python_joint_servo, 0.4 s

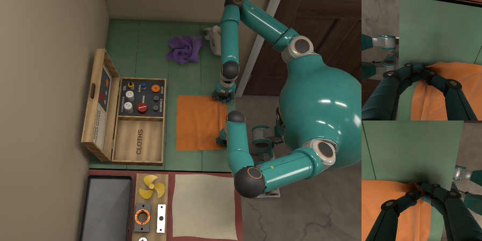R joints 123 68 -87 133 94 -78 -93, 383 -127 776, -1 0 -100, -100 -7 1, 0, tips 0 -6 143, 12 7 145, -12 6 144. L joints 141 60 -106 132 -80 64 99, 370 94 776, -2 0 -100, 100 8 -2, 0, tips 0 5 143, 12 -5 144, -12 -7 144. Torso joints 310. Base. Camera 614 646 2126, -3 -44 -90, -100 -2 4
right.servo_j([2.144, 1.195, -1.515, 2.320, 1.646, -1.358, -1.630])
right.gripper.move(0.000)
right.move_thumb(0.000, -0.006, 0.143)
right.move_index(0.012, 0.007, 0.145)
right.move_middle(-0.012, 0.006, 0.144)
left.servo_j([2.466, 1.050, -1.855, 2.300, -1.401, 1.115, 1.735])
left.gripper.move(0.000)
left.move_thumb(0.000, 0.005, 0.143)
left.move_index(0.012, -0.005, 0.144)
left.move_middle(-0.012, -0.007, 0.144)
torso.move(0.310)
base.move(0.000, 0.000, 0.000)

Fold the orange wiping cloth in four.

right.servo_j([2.176, 1.197, -1.482, 2.249, 1.747, -1.404, -1.699])
right.move_thumb(0.000, 0.019, 0.126)
right.move_index(0.012, -0.014, 0.133)
right.move_middle(-0.012, -0.015, 0.134)
left.servo_j([2.485, 1.078, -1.815, 2.233, -1.288, 1.170, 1.618])
left.move_thumb(0.000, -0.020, 0.126)
left.move_index(0.012, 0.014, 0.133)
left.move_middle(-0.012, 0.014, 0.133)
